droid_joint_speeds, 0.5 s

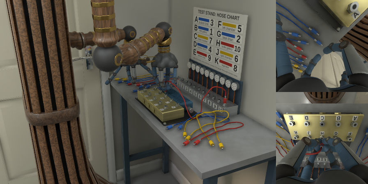R joints 7 -3 -40 103 -5 -100 -13, 445 -2 955, 2 -4 -100, 71 70 -2, 8, tips 0 -13 178, 13 0 178, 0 14 178, -15 0 178. L joints 13 -23 -7 114 -3 -90 76, 365 258 909, 2 1 -100, -12 -99 -1, 17, tips 0 19 163, 146 0 158, 0 -18 163, -144 0 160. Torso joints 677. Camera -202 -1204 1485, 35 86 -38, 92 -39 -3

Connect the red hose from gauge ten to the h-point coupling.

[0.00, 0.00, 0.00, -0.01, 0.00, 0.01, 0.00, 1.00, 0.000, 0.000, 0.000, 0.000, 0.000, 0.000, 0.000, 0.000, 0.000, 0.000, 0.000, 0.000, 0.02, -0.01, 0.01, -0.09, 0.02, 0.05, 0.11, 0.91, 0.000, 0.000, 0.000, 0.000, 0.000, 0.000, 0.000, 0.000, 0.000, 0.000, 0.000, 0.000, 0.002]
